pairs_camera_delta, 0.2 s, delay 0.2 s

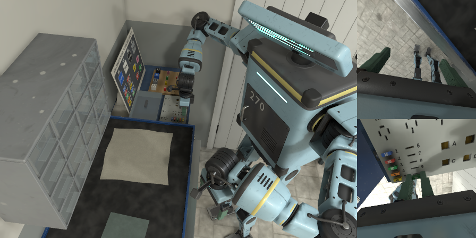R 29 -39 1482, -4 68 73, 11 -72 68, 18. L 109 265 920, -5 68 73, -41 -68 61, 110. Base. Camera 1098, 5 -68 -73

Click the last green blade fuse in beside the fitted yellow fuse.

R: position x=+0 y=+6 z=+7 rotation rx=-0.1 ry=-0.1 rz=-0.1 grip=-18 | base forward=+0 left=+0 turn_left=+0.0
